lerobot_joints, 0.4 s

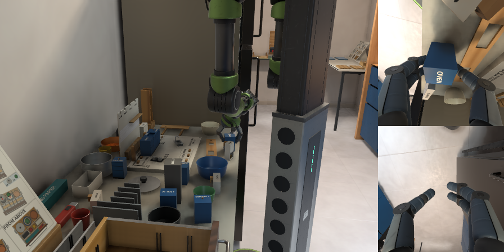R joints 67 2 97 -40 -93 -100, 172 -618 150, 0 0 -100, 88 48 0, 23, tips 0 -21 146, 12 20 147, -12 20 147. L joints -75 -4 86 -43 -86 -56, 266 -128 58, 18 -25 -95, 79 61 0, 44, tips 0 30 145, 12 -31 147, -12 -31 147. Torso joints 838. Base. Camera -543 1169 640, 60 -73 -32, -77 -63 0
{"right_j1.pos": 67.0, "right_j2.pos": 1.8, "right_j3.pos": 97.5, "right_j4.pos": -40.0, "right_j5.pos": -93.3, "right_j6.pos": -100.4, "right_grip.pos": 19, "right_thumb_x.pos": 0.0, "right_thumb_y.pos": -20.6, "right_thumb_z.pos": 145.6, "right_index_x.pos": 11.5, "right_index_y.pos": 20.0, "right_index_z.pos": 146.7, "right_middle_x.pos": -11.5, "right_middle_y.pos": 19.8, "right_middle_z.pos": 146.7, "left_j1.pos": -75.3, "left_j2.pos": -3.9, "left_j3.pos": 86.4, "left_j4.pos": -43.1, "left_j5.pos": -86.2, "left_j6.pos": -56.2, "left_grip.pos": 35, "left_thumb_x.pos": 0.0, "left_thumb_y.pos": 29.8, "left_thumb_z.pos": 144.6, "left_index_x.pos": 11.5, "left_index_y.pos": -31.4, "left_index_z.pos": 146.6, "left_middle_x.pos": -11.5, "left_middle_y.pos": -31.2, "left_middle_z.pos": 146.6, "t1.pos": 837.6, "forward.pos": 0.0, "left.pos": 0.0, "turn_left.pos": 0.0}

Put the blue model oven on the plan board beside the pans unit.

{"right_j1.pos": 67.0, "right_j2.pos": 1.8, "right_j3.pos": 97.5, "right_j4.pos": -39.9, "right_j5.pos": -93.3, "right_j6.pos": -100.4, "right_grip.pos": 19, "right_thumb_x.pos": 0.0, "right_thumb_y.pos": -20.9, "right_thumb_z.pos": 145.6, "right_index_x.pos": 11.5, "right_index_y.pos": 20.3, "right_index_z.pos": 146.8, "right_middle_x.pos": -11.5, "right_middle_y.pos": 20.0, "right_middle_z.pos": 146.9, "left_j1.pos": -75.3, "left_j2.pos": -4.7, "left_j3.pos": 90.7, "left_j4.pos": -43.0, "left_j5.pos": -88.8, "left_j6.pos": -58.5, "left_grip.pos": 23, "left_thumb_x.pos": 0.0, "left_thumb_y.pos": 8.4, "left_thumb_z.pos": 138.0, "left_index_x.pos": 11.5, "left_index_y.pos": -12.5, "left_index_z.pos": 141.7, "left_middle_x.pos": -11.5, "left_middle_y.pos": -12.2, "left_middle_z.pos": 141.6, "t1.pos": 837.7, "forward.pos": 0.0, "left.pos": 0.0, "turn_left.pos": 0.0}
